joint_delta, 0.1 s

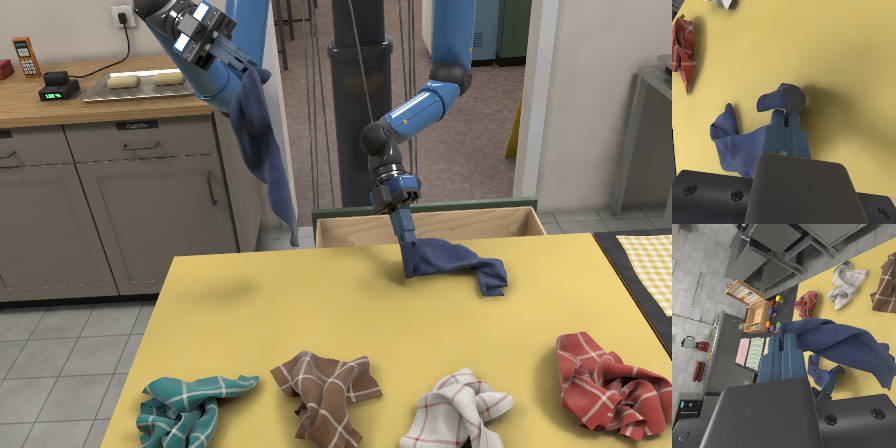R joints 21 22 127 64 -98 19, 557 -190 1255, 61 72 -34, 32 -62 -72, 3. L joints -36 -4 96 -41 -63 0, 509 68 866, 73 20 -66, -43 -62 -66, 3. Torso joints 741. Base. Camera 1493 -18 1547, -84 -4 -54, -1 100 -7

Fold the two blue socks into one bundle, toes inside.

R500500500501500499497 L474526453496497453497 B500500500
